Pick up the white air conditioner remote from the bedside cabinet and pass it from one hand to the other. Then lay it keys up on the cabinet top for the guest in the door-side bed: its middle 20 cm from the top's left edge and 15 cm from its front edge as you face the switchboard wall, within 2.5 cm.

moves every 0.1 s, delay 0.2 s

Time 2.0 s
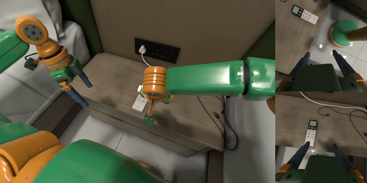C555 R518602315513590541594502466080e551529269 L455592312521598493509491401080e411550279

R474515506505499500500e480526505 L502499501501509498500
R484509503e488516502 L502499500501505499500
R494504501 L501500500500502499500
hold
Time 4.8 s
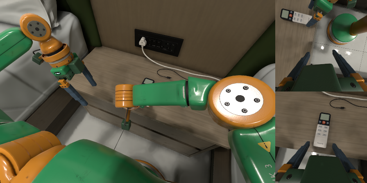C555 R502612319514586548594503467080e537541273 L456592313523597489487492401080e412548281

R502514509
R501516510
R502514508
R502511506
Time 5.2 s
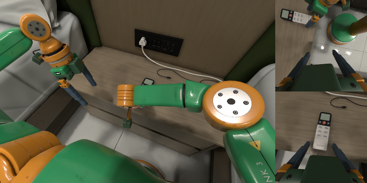C555 R503616322514587548594503467080e537545273 L456592313523597489487492401080e412548281

R502507504
R501503501
hold
hold
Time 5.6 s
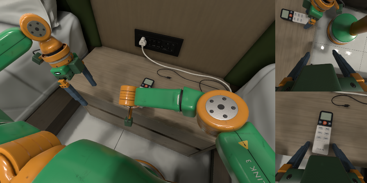C555 R503620325514587548594503467080e537552274 L456592313523597489487492401080e412548281

R500500499500500500460
R500500499500500500460
R501500499500500501460
R501499499500500501490
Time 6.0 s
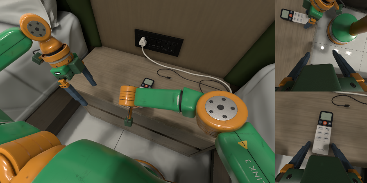C555 R503621325514587548594503467064e537552274 L456592313523597489487492401080e412548281

R500499499500500500490
R500500499500500500490
R500500499501500500490
hold
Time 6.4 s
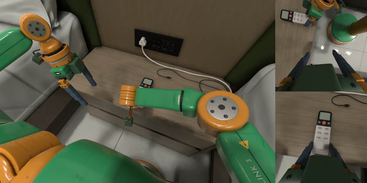C555 R503621325514587548594503467055e538552274 L456592313523597489487492401080e412548281

hold
R500500500500500500500
hold
hold
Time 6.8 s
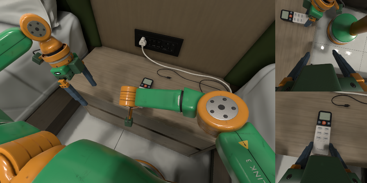C555 R503621325514586548594503467055e538552274 L456592313523597489487492401080e412548281

R500495499500496500500 L504499503501502500500
R500491499500491500500 L509498508501505500500
R499489499500487501500e517497501 L513496511501507500500
R499489499500484500500e519499501 L514496513501508499500e512484514
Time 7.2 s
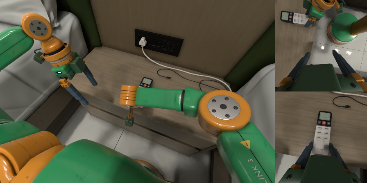C555 R503619325512587549596503471055e538552274 L458591314523597489485492401080e413548282

R499489499500483500500e517496500 L514496514501508499500e513482513
R499490499501483500500 L513496514502508499500
R500491499501482500500 L514496513502509499500
R499491499500482500500 L514497513502509499500
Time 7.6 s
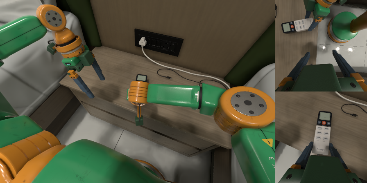C555 R503614325500587550600504495055e546550274 L464589320522597487473493404080e418541288

R499491498500483500500 L514497513502509499500
R500491498500483500500 L513497513502509499500
R500490498500482500500 L513498512502509499500
R500490497500482500500 L514498512502509499500e520488510
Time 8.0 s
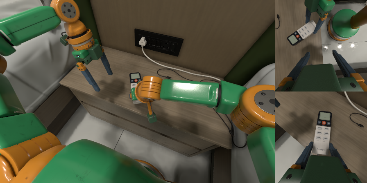C555 R502611324486587548598504522055e553548273 L470588326522596485460495409080e425536294

R501491497501483501500 L513498513502509500500
R501491497501483501500 L513498514502509500500
R502491497500482500500e509497497 L514500513502509499500
R502491496500482500500 L515501513502508499500
